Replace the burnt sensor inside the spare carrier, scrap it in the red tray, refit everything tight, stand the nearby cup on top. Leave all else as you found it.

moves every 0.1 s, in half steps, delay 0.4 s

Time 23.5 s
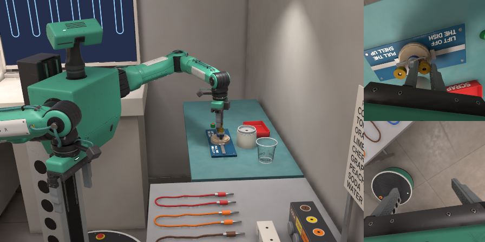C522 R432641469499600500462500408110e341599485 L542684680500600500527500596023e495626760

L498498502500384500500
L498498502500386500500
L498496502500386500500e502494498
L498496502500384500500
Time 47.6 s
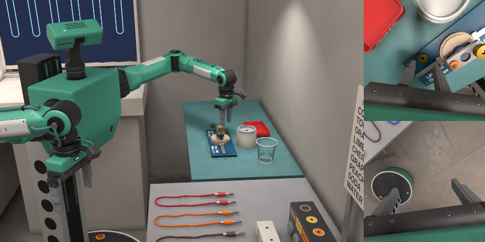C522 R432641469499600500462500408110e341599485 L550683692500600500422500438035e491627764

L485478458500610500500e521488478
L485488456500610500500e522490476
L485496458500610500500e522494476
L485502460500610500500e522498476
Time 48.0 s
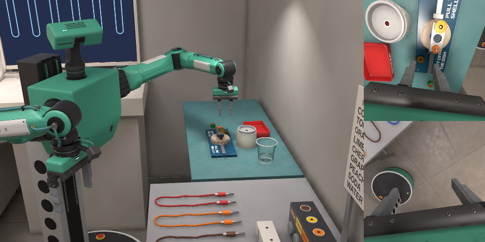C522 R432641469499600500462500408110e341599485 L548672685500600500401500513038e493623761

L486508462500610500500e521502478
L488514463500608500500e520502476
L489518469500608498500e517500479
L490520475500608500500
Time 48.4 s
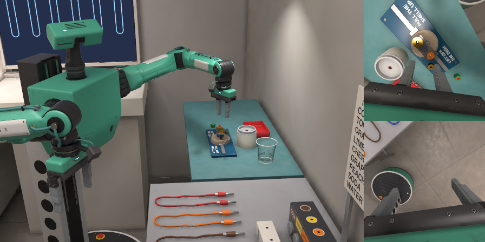C522 R432641469499600500462500408110e341599485 L545670676500600500440500580038e498621756

L493520483500602500500
L496518490498582500500
L497510496498558500500
L496504501500530500500
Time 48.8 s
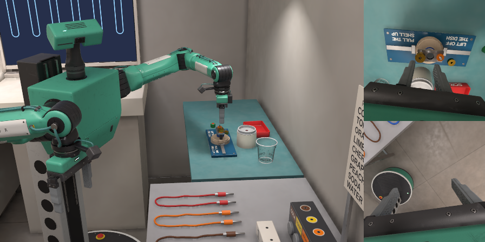C522 R432641469499600500462500408110e341599485 L543674668500600501515499599038e501621752

L498500502500510500500
L498500502500502500500
hold
L498500502500502500497
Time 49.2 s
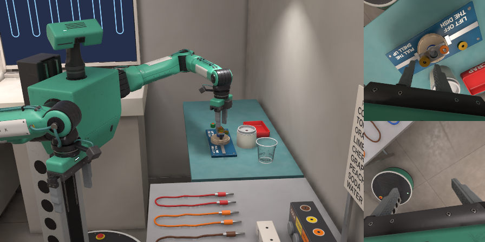C522 R432641469499600500462500408110e341599485 L542677666500600500563500577038e503623751

L498502502500514500497
L498506502500528500500
L498516502500528500500e502500498
L498524502500520500500
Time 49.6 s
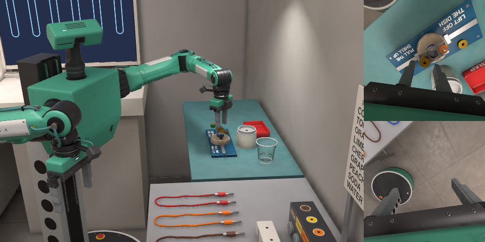C522 R432641469499600500462500408110e341599485 L542677666500600500565500576037e503623751

L500526502
L498524502
L498514502
hold
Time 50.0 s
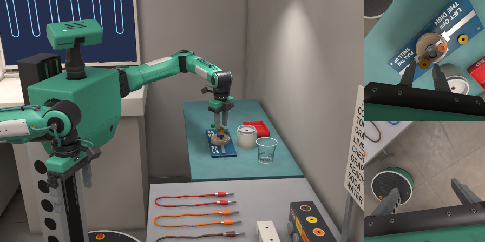C522 R432641469499600500462500408110e341599485 L542680667500600500577500564035e503624751

hold
L498498500500500498465
hold
hold
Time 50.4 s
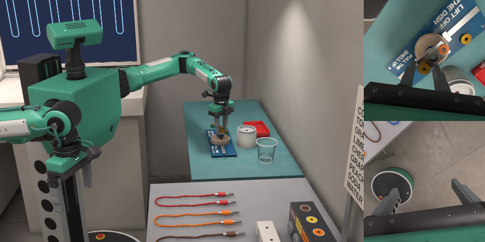C522 R432641469499600500462500408110e341599485 L542684667500600500578500562035e503625751

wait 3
L498498500498454500500
L498498500498408500500
L498498502498386500500e500494500
L498498502500384500500
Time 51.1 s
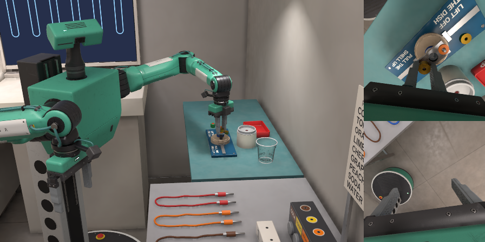C522 R432641469499600500462500408110e341599485 L542684667501600500578499562024e503625751

L498498502500384500500
L498498502500384500500e503500495
L498498502498384500500
L498498502498386500500e500494500
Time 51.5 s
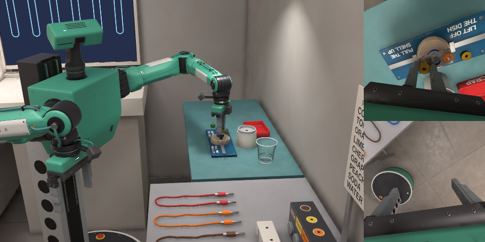C522 R432641469499600500462500408110e341599485 L542684666501600500536500593023e503625751

L498498502498386500500
L498498502498384500500
L498498502498384500500e500498500
L498498502498384500500
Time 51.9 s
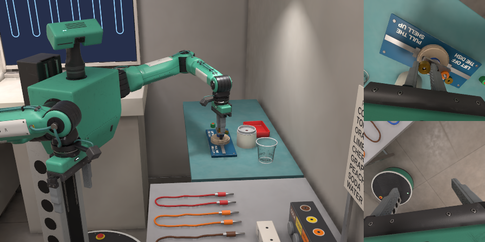C522 R432641468499600500462500408110e341599485 L542684666501600500455500589023e503625751

L498498502500384500500
L498498502500384500500e502496498
L498498502500386500500
L498498502500386500500
